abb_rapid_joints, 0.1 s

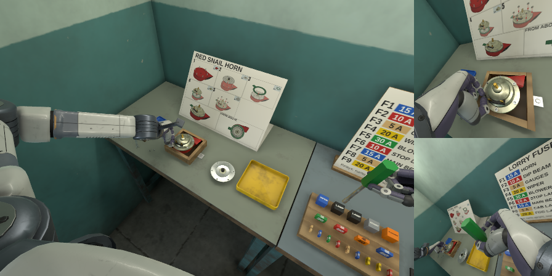R joints 57 87 -81 121 10 11 141, 474 -220 261, 8 95 -31, 100 -8 0, 11, tips 15 28 124, 15 64 125, 7 45 63, -10 43 56, -22 42 51. L joints 68 70 -99 106 30 -47 98, 541 371 47, 10 -18 -98, -88 -47 0, 0, tips 18 -36 106, 19 -53 108, 7 -43 67, -10 -41 60, -22 -40 54. Torso joints 776. Base. Head 24 48. Camera 122 32 646, 61 27 -74, 41 -91 0
T_ROB_R: MoveAbsJ [56.8,87.2,-80.7,121.3,10.5,11.2,141.2], vmax, fine, tool0;
T_ROB_R: g_MoveTo 11.4;
T_ROB_R: Set_thumb [14.9,28.1,123.8];
T_ROB_R: Set_index [15.1,64.0,125.1];
T_ROB_R: Set_middle [6.9,45.0,63.2];
T_ROB_R: Set_ring [-10.0,43.1,55.9];
T_ROB_R: Set_little [-22.0,42.0,50.5];
T_ROB_L: MoveAbsJ [67.6,70.1,-99.0,105.6,29.7,-46.8,98.2], vmax, fine, tool0;
T_ROB_L: g_MoveTo 0.0;
T_ROB_L: Set_thumb [17.6,-35.6,106.3];
T_ROB_L: Set_index [18.9,-53.3,107.6];
T_ROB_L: Set_middle [6.7,-43.5,67.0];
T_ROB_L: Set_ring [-9.7,-40.9,60.3];
T_ROB_L: Set_little [-21.5,-40.3,54.3];
Set_torso [775.8];
Set_base [0.0,0.0,0.0];
Set_head [24.0,48.0];

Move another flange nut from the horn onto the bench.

T_ROB_R: g_MoveTo 0.0;
T_ROB_R: Set_thumb [16.1,40.2,120.4];
T_ROB_R: Set_index [17.0,51.8,121.7];
T_ROB_R: Set_middle [6.9,45.1,63.2];
T_ROB_R: Set_ring [-10.1,43.3,55.8];
T_ROB_R: Set_little [-21.6,42.1,50.4];
T_ROB_L: MoveAbsJ [67.6,70.1,-99.0,105.6,29.8,-46.9,98.1], vmax, fine, tool0;
T_ROB_L: Set_thumb [18.2,-38.1,105.2];
T_ROB_L: Set_index [19.0,-50.5,106.3];
T_ROB_L: Set_middle [6.6,-43.4,66.3];
T_ROB_L: Set_ring [-9.7,-41.3,59.7];
T_ROB_L: Set_little [-21.3,-40.4,54.2];
Set_head [23.9,48.0];
